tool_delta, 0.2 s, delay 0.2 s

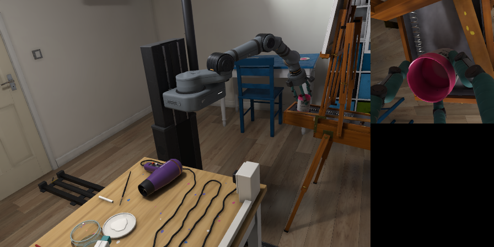R 662 630 1608, 35 92 17, -15 23 -96, 72. Base. Camera 673, -5 40 92, 99 13 0

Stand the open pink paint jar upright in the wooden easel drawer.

R492508524500500500492 B500500500
